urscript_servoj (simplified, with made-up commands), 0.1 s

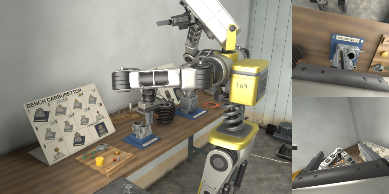R joints 83 10 -30 127 -112 72 44, 294 82 1421, 27 96 -7, 95 -27 -15, 110. L joints 88 39 -108 115 -100 74 -111, 369 129 922, 0 0 -100, 16 99 0, 8. Torso joints 479. Base. Camera -371 1106 1482, 58 -75 -33, -79 -61 -2
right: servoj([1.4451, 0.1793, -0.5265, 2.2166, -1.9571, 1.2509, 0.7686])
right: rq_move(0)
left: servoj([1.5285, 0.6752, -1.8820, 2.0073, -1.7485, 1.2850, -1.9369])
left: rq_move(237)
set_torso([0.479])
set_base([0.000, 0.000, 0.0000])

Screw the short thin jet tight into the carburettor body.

left: servoj([1.5430, 0.6720, -1.8993, 2.0089, -1.7444, 1.2726, -2.3953])
left: rq_move(255)
set_base([0.000, 0.000, -0.0002])
